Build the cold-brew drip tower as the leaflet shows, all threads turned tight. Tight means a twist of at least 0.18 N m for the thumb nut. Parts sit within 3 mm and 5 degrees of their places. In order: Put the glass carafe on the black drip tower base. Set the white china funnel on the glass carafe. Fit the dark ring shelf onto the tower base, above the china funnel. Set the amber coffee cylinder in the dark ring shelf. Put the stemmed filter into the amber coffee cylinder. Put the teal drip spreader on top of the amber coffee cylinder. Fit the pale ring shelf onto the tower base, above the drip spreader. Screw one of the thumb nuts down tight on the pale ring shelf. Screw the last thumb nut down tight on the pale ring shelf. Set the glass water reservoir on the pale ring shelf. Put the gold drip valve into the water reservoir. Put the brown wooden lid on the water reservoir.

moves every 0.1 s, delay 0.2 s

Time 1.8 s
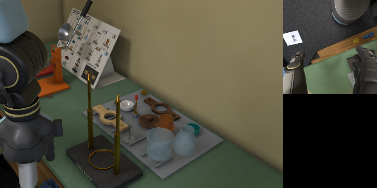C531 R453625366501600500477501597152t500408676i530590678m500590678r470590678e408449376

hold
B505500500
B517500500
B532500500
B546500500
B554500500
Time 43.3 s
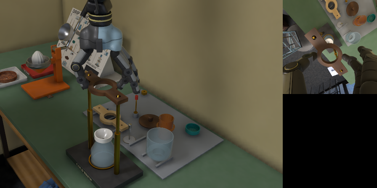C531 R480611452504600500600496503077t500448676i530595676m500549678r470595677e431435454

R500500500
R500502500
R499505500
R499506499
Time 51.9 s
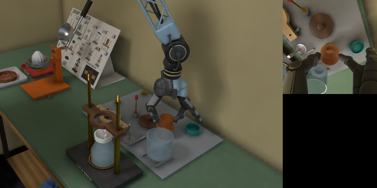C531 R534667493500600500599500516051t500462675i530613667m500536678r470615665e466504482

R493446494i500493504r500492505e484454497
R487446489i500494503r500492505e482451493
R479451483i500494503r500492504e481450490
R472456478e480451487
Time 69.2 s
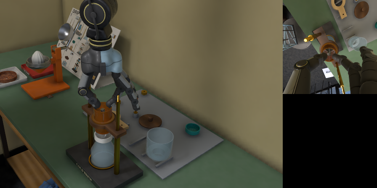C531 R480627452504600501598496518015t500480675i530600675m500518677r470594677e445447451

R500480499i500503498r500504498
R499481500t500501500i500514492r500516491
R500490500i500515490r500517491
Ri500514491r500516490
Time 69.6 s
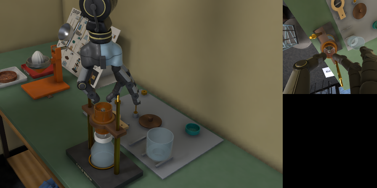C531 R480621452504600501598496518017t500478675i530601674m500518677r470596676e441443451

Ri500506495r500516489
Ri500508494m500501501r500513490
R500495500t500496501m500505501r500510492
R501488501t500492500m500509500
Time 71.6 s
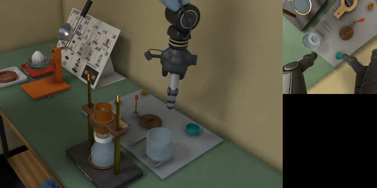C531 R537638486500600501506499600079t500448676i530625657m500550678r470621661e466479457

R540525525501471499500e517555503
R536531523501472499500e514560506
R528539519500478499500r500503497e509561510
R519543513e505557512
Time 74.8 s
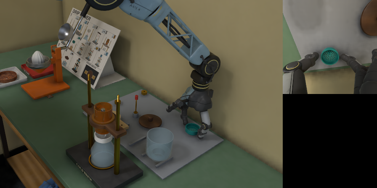C531 R561682501500600501450500587069t500453676i530624657m500545678r470625657e477543463

Rt500505500m500495500
Rt500504500m500495500
Rt500502500m500498500
Rt500505499i500497503m500494499r500497503
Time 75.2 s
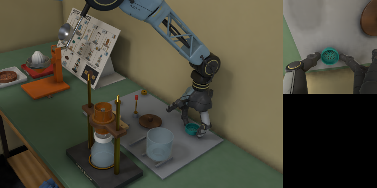C531 R561683501500600501450500587057t500459676i530624657m500539678r470625657e477544463

Rt500508498i500494505m500488497r500493506
Rt500509498i500493506m500486497r500493506
R500498500t500510498i500492506m500486497r500492506
R500490500i500492506r500492506
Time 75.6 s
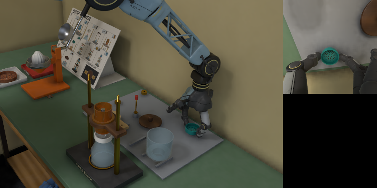C531 R561683501500600501450500587053t500461676i530621660m500537678r470621660e477544463

R499480499i500492506r500492506
R496465497i500492505r500492505
R491455494499501500500i500492505r500492505
R484452489499508501500i500492505r500492505e500438486
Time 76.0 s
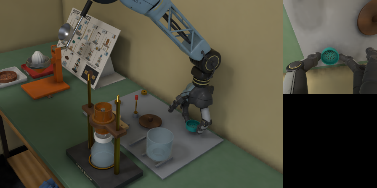C531 R561677501500600501450500587052t500461676i530612667m500537678r470612667e477539462

R476456485500515501500i500492505r500492505e500438477
R469462480500521501500i500492505r500492505e495437479
R462466477500524501500i500492504r500494503e490439488
R457471474499526501500
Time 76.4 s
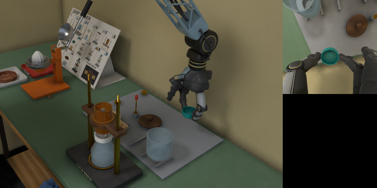C531 R554658496501600500463500593052t500461676i530603673m500537678r470602673e478514457

R456473473499526501500
R456474471500526501500i500498501r500498501
R456474471500526502500
R456474472500525502500
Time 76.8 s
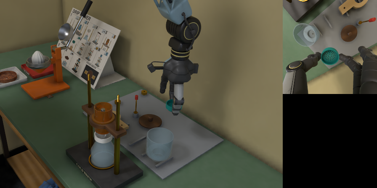C531 R536646486501600500500500600052t500461676i530596676m500537678r470597675e472489454

R457474473499525501500
R456474473499526501500
R456474473499526501500
R456474472500525501500
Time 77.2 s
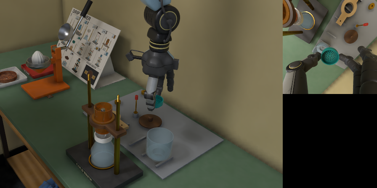C531 R517635475501600500536499593052t500461676i530595676m500537678r470596676e462469453

R457474472500525502500
R457475472499525502500
R457475473499525501500
R457479474499526501500
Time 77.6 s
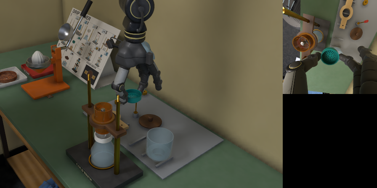C531 R499625464501600501568499574052t500461676i530595676m500537678r470596676e451453450

R460485475500525501500
R472499481500517501500
R486513490
R496517497499501501500
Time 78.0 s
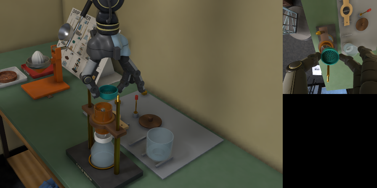C531 R481617453501600501589499545052t500461676i530595676m500537678r470596676e440441448

R499513500
R499506500
R499503500
hold
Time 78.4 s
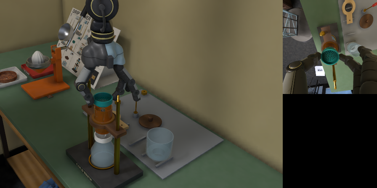C531 R479623452500600500591500543052t500461676i530595676m500537678r470596676e443443448

R501501500
hold
hold
hold
R500501501
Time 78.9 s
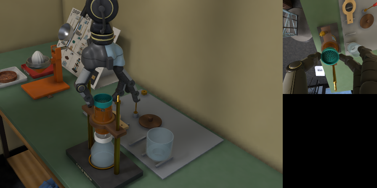C531 R479623452500600500590500543052t500461676i530595676m500537678r470596676e443444448

R500504501501500499500
R500505500
R500505499
R500505500
R500506500
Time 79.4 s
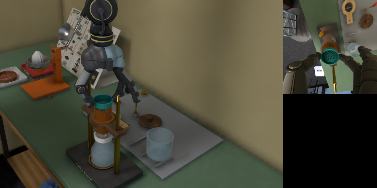C531 R479625452501600500590499543052t500461676i530595676m500537678r470596676e445445447

R500506500
R500505500
R500503500
hold
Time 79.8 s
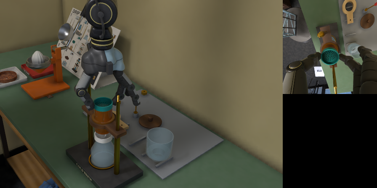C531 R480627452501600501590499543052t500461676i530595676m500537678r470596676e446447447

R500500500
hold
hold
hold
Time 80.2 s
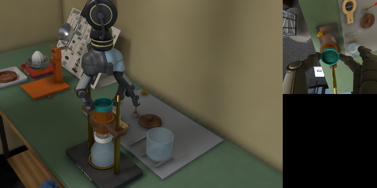C531 R480627452501600501590499543052t500462676i530595676m500537678r470596676e447447447

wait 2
Rt500506500i500499500m500491499r500499500
Rt500492505i500498501m500501502r500498501
Rt500468506i500497501m500529505r500496501
Rt500453502i500497502m500542503r500496502
Rt500454496i500497501m500543499
Rm500527496
Rt500486496m500515496r500499500
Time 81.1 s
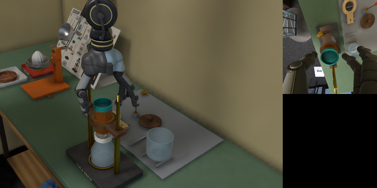C531 R480628452501600501590499543098t500438682i530592677m500560683r470592677e447447447

Rt500492497m500509498
Rt500496499
R500495500t500502499i500496500m500497499r500497500
R500487500t500507500i500493500m500492500r500493500
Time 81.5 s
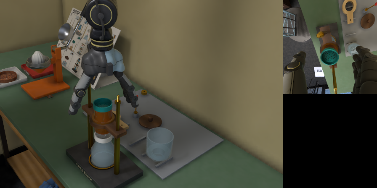C531 R480628452501600501590499543152t500409677i530590678m500588679r470590678e447447447

R500474500t500510500i500490500m500489500r500490500
R500462501t500510499i500490499m500490499r500490499
R499455508t500509499i500490499m500490499r500490499
R499454519t500508500i500490500m500490500r500490500
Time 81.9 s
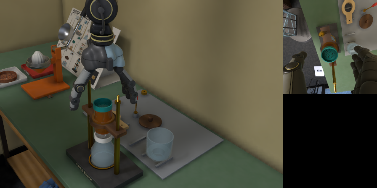C531 R480622452501600501590499543145t500414677i530583678m500582679r470583678e443443447

R500463532t500507500i500489500m500490500r500489500
R500478544499501501500t500507500i500489500m500489500r500489500
R500494551t500507499i500488500m500489500r500488500
R500505554500501500500t500507499i500495500m500495500r500495500
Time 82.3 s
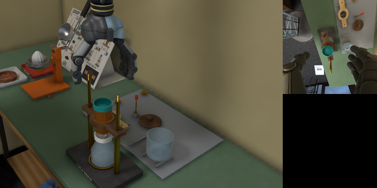C531 R480604459502600501590498543123t500424676i530570678m500570678r470571678e427432449

R499510554500501500500t500508499i500495500m500495500r500494500
R499512553t500509500
R499514553500501500500t500499500m500498500r500498500
R499518551t500502501i500496500m500496500r500496500
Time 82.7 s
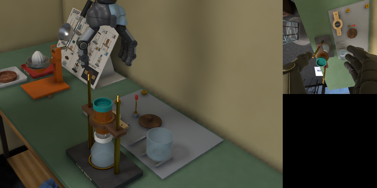C531 R480604481501600500591499541105t500432676i530561678m500561678r470561678e425434463

R499524547501501500500t500501500i500499500m500499500r500499500
R500532541501501500500t500506500
R500541532t500505500i500499500m500499500r500499500
R499548522t500504500i500501500m500501500r500501500
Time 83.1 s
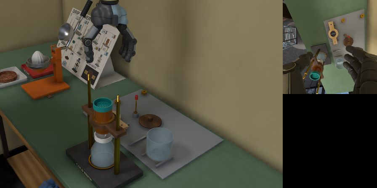C531 R480612503500600500592500540099t500435676i530557678m500557678r470557678e427443478

R499551513
R500553505
R500554500
R501555499
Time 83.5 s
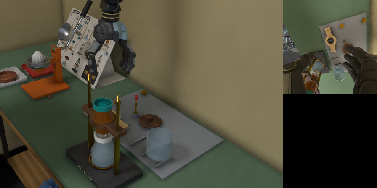C531 R480631513500600500592500539095t500439676i530558678m500557678r470558678e434458489

R500552499
R500549499
R500541499
R500530499500501500500
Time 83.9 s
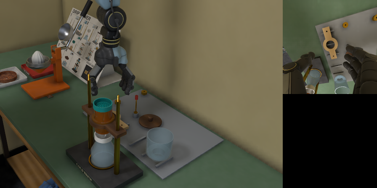C531 R480654514500600500592500539095t500439676i530558678m500558678r470558678e444476495

R500519500
R499511500
R499506499
R500503499
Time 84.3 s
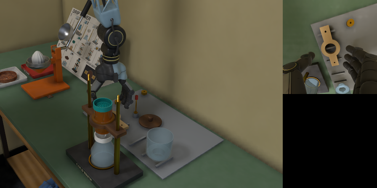C531 R480667514500600499592501539095t500439676i530558678m500558678r470558678e449488497

hold
hold
R500500500
hold
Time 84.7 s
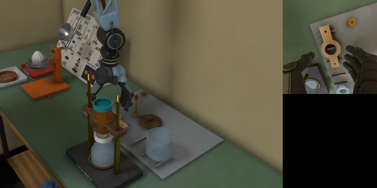C531 R480669514500600500592500539095t500439676i530558678m500558678r470558678e450489497

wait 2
R501509502
R502519503
R501526503
R500526501
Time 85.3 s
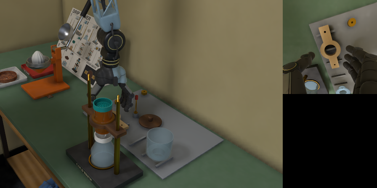C531 R480672514500600500592500539095t500439676i530558678m500558678r470558678e450491498

R500521500
R500515500
R500508500
hold
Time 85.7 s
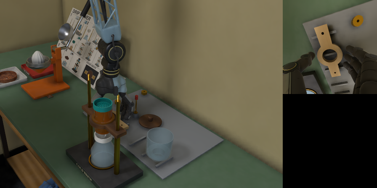C531 R480681515500600500592500539095t500440676i530558678m500558678r470558678e453500500

hold
hold
hold
Rt500503500i500496500m500496500r500496500
Rt500506500i500492500m500493500r500492500
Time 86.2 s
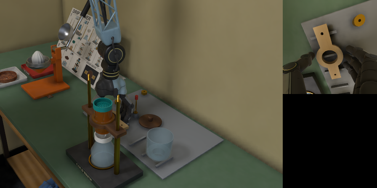C531 R480683515500600500592500539095t500440676i530558678m500558678r470558678e453502500

Rt500510500i500489500m500490500r500489500
Rt500510500i500489500m500490500r500490500
Rt500508500i500495500m500495500r500495500
Rt500499500i500500501m500499500r500500501
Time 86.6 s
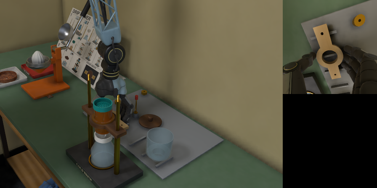C531 R480683515500600500592500539082t500446676i530550678m500551678r470550678e453502500

Rt500503500i500500501m500497500r500499500
Rt500507499i500498500m500494500r500497500
Rt500511499i500495499m500493499r500495499
Rt500510499
R500494500t500511499i500495499m500489499r500495499
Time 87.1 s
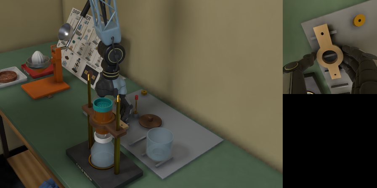C531 R480683515500600500592500539079t500448676i530546678m500551678r470546678e453502500

R500485500i500495500m500487499r500495500
R500471500t500510499m500486499
R501458500t500511499m500486499
R500448500
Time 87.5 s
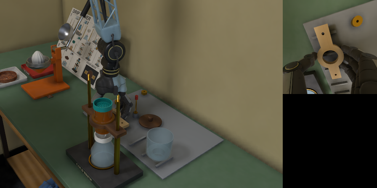C531 R480679515500600500592500539078t500450676i530542678m500551678r470542677e452500499

R500443500
R500442500e477451492
R501442499
R500442496
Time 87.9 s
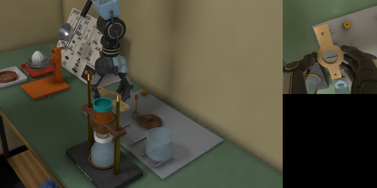C531 R480657515501600500592499539078t500450676i530542678m500551678r470542678e447481496

R500443491
R500445483
R501449474
R501455465
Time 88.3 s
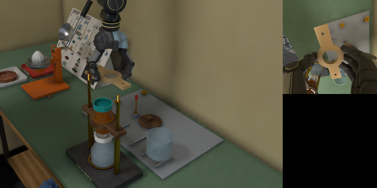C531 R480633512500600500592499539078t500450676i530542678m500551678r470542678e437461490

R501462458
R501468452
R500471450
R500473449500501500500
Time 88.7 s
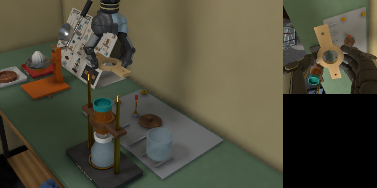C531 R480615497501600500592499539078t500450676i530542678m500551678r470542678e430445477

R500473449
R501473448
R501473449499501501500
R501482450
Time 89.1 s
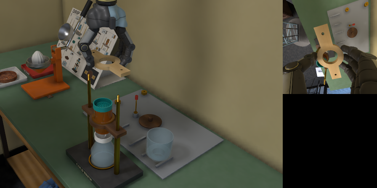C531 R480603475501600501593499538078t500450676i530542678m500551678r470542678e426434461

R501496453
R501511464
R501520481
R500521494
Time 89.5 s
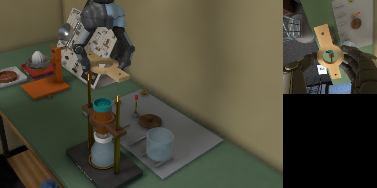C531 R480598455500600500593500537078t500450676i530542678m500551678r470542678e423428447

R499515500
R499508500
R500504500
hold
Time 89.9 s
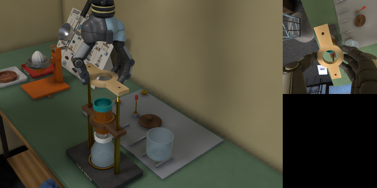C531 R480606452500600500593500537078t500450676i530542678m500551678r470542678e429432446

hold
hold
hold
hold
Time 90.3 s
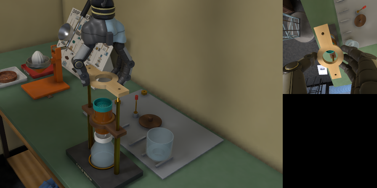C531 R480606452500600500593500537078t500450676i530542678m500551678r470542678e430433446

hold
R499501500
R499503499
R499505499
R499506499
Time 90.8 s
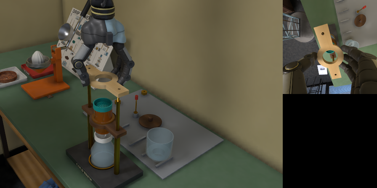C531 R480607452500600500593500537078t500450676i530542678m500551678r470542678e430433447

R499505499
R499505500
R499506500
R500506500
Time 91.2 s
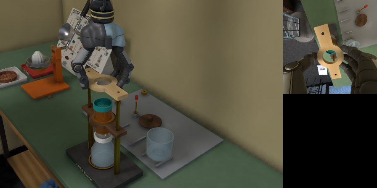C531 R479609452500600500593500537078t500450676i530542678m500551678r470542678e432434447

R500506500
R500505500
R500505500
R500506500
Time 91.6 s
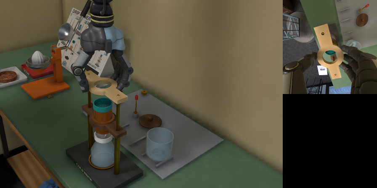C531 R479612452500600500593500537078t500450676i530542678m500551678r470542678e434436447

R500505500
hold
R500500500
hold
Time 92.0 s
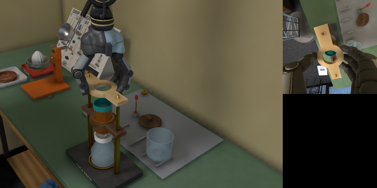C531 R479614452500600500593500537078t500450676i530542678m500551678r470542678e436437447

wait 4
Rt500510499i500498500m500487499r500498500
Rt500503502i500510502m500494501r500509502
Rt500486505i500534502m500511504r500534502
Rt500468503i500567489m500524503r500567489
Rt500460499i500566482m500537499r500566482
hold
Rt500483496i500519488r500520488
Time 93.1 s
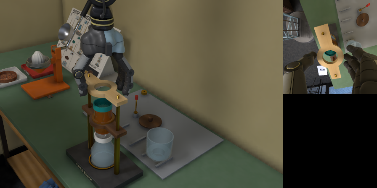C531 R479614452500600500593500537099t500439680i530573680m500561682r470573680e436437447

Ri500511492m500506498r500509493
Rt500497498i500508494r500507495
R500498500t500500499i500506495m500500499r500506495
R500490500t500504499m500495500r500504497
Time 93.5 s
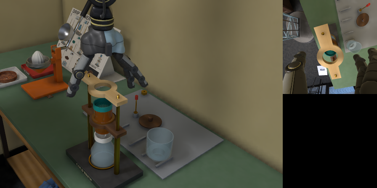C531 R479614452500600500593500537152t500409677i530619662m500589679r470618662e436437447

R499480501t500507500m500492500
R500468508t500510500m500490500
R501462517500499500500t500510500m500490500
R502471533500493500500t500509499m500490499
